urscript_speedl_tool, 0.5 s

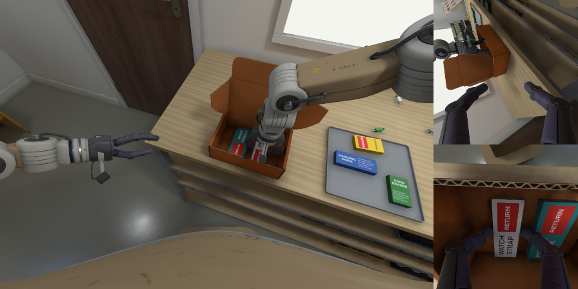R 154 560 322, 6 99 16, -94 0 35, 47, tips 0 -32 146, 0 32 146. L -191 463 281, 83 43 36, -47 88 1, 65, tips 0 41 146, 0 -40 147. Base. Head 0 58. Camera 1399, 0 85 52, 100 0 0

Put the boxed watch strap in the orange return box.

speedl(in_tool([-0.003, -0.004, -0.080, 0.00, -0.05, 0.00]), a=5) # right
rq_move(127) # right
set_thumb([0.000, -0.017, 0.000]) # right
set_index([0.000, 0.013, 0.000]) # right
speedl(in_tool([0.000, 0.000, 0.000, 0.00, 0.00, 0.00]), a=5) # left
rq_move(123) # left
set_thumb([0.000, 0.000, 0.000]) # left
set_index([0.000, 0.000, 0.000]) # left
set_base([0.000, 0.000, 0.000])
set_head([0.00, 0.00])
